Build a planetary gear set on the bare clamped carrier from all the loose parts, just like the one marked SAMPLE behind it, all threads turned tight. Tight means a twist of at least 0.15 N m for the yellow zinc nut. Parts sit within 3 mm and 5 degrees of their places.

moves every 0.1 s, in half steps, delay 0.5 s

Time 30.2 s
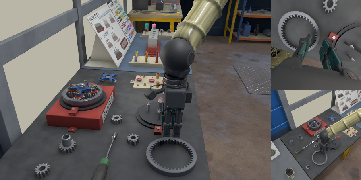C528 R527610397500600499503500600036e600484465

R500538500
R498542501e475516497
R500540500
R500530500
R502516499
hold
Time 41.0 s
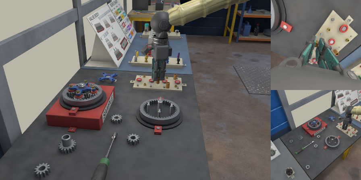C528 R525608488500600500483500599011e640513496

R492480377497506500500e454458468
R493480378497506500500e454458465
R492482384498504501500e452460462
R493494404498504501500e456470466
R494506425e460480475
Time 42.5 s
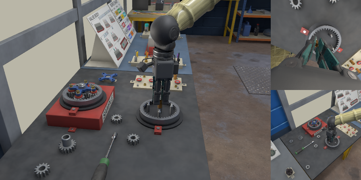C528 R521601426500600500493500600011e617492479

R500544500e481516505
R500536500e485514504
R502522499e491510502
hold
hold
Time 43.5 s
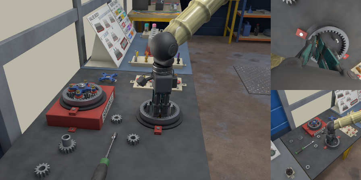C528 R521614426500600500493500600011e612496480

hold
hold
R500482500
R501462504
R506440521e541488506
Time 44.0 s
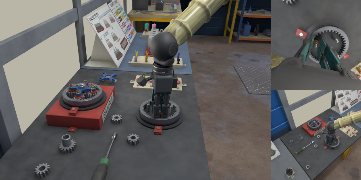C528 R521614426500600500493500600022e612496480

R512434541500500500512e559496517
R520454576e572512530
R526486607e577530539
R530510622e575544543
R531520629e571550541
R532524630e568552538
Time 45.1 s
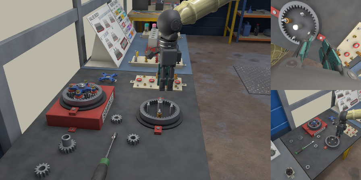C528 R529603459499600499493501600034e637502491

R506504523
hold
hold
hold
R500514500502500499497
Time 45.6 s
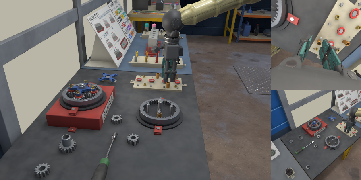C528 R536608487499600499493501600034e652514497

R501526502
R500532500
R502528499
R502516499
hold
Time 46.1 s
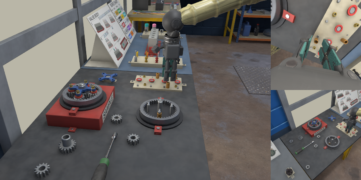C528 R537608489500600500493500600034e653515498

hold
R499500498500500500469
hold
hold
hold
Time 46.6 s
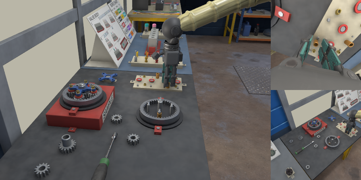C528 R537615489500600500493500600031e651516498

hold
hold
R498484494
R493470485e503494498
R481468456e484482492
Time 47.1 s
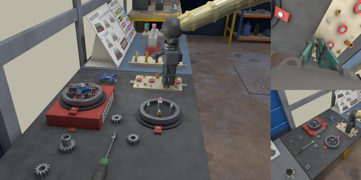C528 R537615489500600500493500600011e650516498

R467476426e458468485
R453478402e435454475
R445476385e422450470
R443472379e416450465
R443474379e415454460
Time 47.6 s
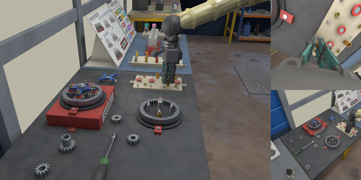C528 R536612487500600500493500600011e651516498

R444476384e418460458
R448478396e427466459
R462484423
R476488450
R490492477
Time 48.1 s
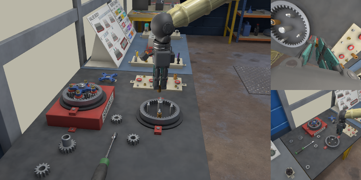C528 R523605459501600501493499600011e633504491

R498498494
hold
hold
R499508498
R499516498
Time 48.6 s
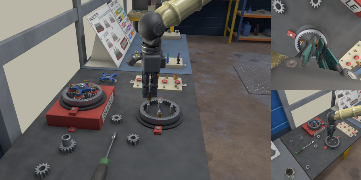C528 R512601438500600501493500600011e615495481

R500522500
R500526500e492512506
R499534498e487516506
R499538498e485514504
R500534500e490512503
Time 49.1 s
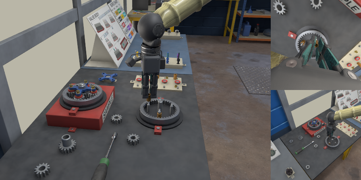C528 R512603438500600500493500600011e614495481

R500526500
R502514499
hold
hold
hold
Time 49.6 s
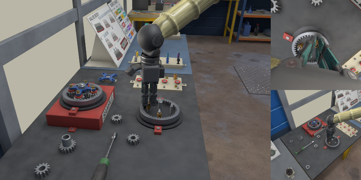C528 R512611438501600500493500600011e611498481

hold
R499500498500500500511
hold
hold
hold
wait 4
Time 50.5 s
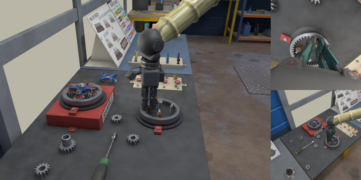C528 R512614438500600500493500600011e610499481

R500482500
R502464506
R506448523e535490508
R510444545500500500512e549498517
R515464580e560512527
R522490608e563528534
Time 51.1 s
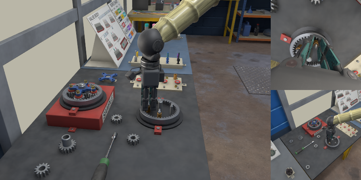C528 R512614438500600500493500600022e610499481

R526508623e560536537
R527512627e559538535
R525512628e553538532
R525512628e550538527
R525512628e543536522
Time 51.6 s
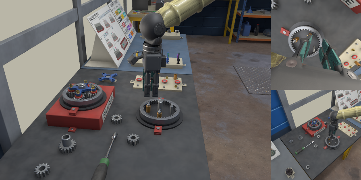C528 R514603448500600500493500600034e620498485

R527514627e536536520
R524512621e529532518
R523510609e521528514
R516508582e515518509
R510504551e507510505
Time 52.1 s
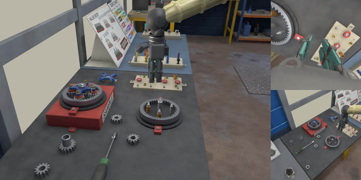C528 R521605482500600499493501600034e636509494

R502500522
R501500504
hold
hold
R497512500500500500497
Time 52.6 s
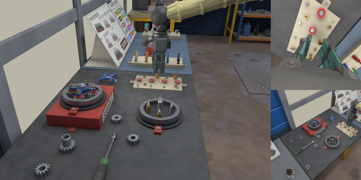C528 R527608512500600499493501600034e643517498

R496524498
R498530497
R499528498
R500516500
hold
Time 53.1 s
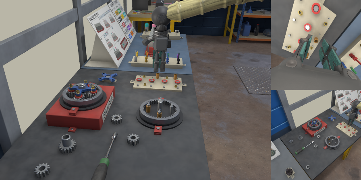C528 R528608515500600500493500600034e643518498

hold
R500498497500500500469
R500500497
hold
hold
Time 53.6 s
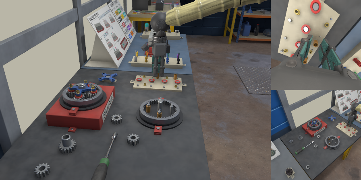C528 R527615515500600500493500600031e641519499

hold
hold
hold
hold
R499482496
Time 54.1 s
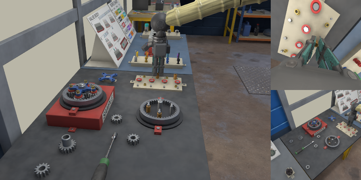C528 R527615514500600500493500600011e641519499

R500464487e512494498
R503458459
R507464428
R506472395
R506478373e506470488
R509480363e498474488
R510482364e494472487
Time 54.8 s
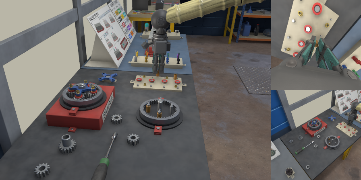C528 R528611513500600500493500600011e642518499

R510482364e486466483
R509482363e478464482
R509480363e471460477
R509482366e466458473
R508486379e463462473
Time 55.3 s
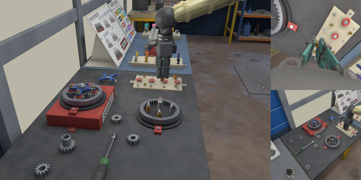C528 R530604482500600501493499600011e645511496

R507490400e466468476
R503504433e473482485
R501516466e481496495
R500514487e490504500
hold
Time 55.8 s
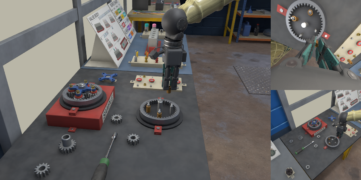C528 R532600447500600501493499600011e638500490

hold
hold
R498508501
R498518501
R500524500
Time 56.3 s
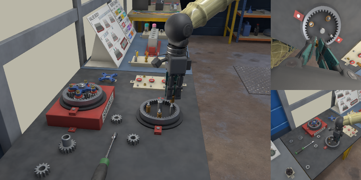C528 R533601435500600500493500600011e632496486

R500526500
R500532500
R500538500e484514505
R500536500e487514506
R500526500501500502500e490510503
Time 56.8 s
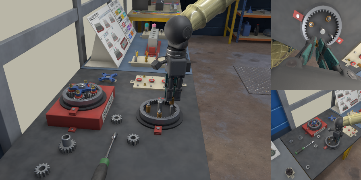C528 R533604435500600500493500600011e631497486

R499514498
hold
hold
R500500500500500500511
hold
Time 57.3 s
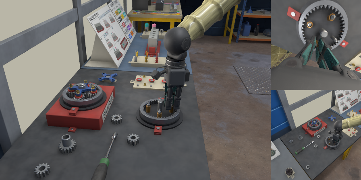C528 R533613435500600500493500600011e627499487

hold
hold
hold
hold
R500484500
